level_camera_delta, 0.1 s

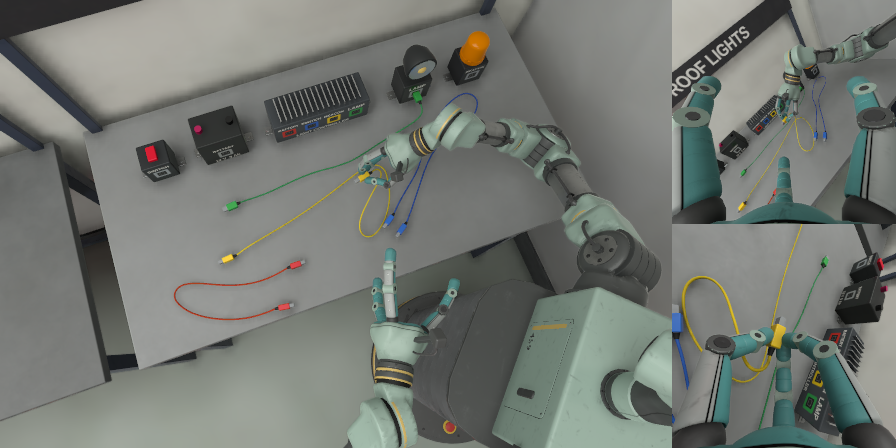R 88 1003 395, -70 70 -14, -43 -27 86, 6, tips 0 -22 146, 6 2 146, -5 2 147. L 135 767 108, 19 20 96, 98 1 -20, 142, tips 0 82 147, 71 -41 147, -71 -41 147. Base. Camera 1129, 2 97 25, 100 -2 0

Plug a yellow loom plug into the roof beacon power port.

R506496504488506504508t500517492i478488484m523487482 L500500500500500500500 B500500500
